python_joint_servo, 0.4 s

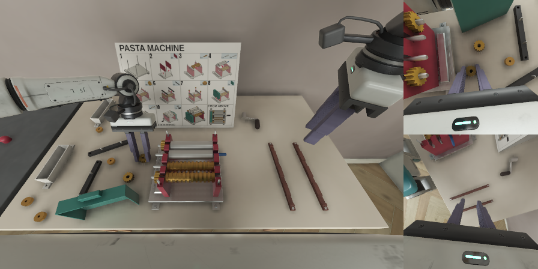R joints 126 63 -108 122 111 -95 -5, 360 -270 218, 0 -1 -100, 88 -48 0, 37. L joints 88 39 -107 88 -72 89 46, 396 218 16, -42 -1 -91, -1 100 0, 29. Torso joints 383. Base. Head 0 53. Camera 144 0 494, 60 0 -80, 0 -100 0
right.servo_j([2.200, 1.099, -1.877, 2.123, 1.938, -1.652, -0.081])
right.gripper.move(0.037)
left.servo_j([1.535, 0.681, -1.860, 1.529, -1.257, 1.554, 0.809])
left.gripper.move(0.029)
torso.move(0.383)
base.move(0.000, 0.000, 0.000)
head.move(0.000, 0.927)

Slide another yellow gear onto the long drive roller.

right.servo_j([2.200, 1.097, -1.877, 2.123, 1.939, -1.652, -0.079])
left.servo_j([1.555, 0.720, -1.814, 1.528, -1.189, 1.595, 0.747])
left.gripper.move(0.000)
head.move(-0.002, 0.926)
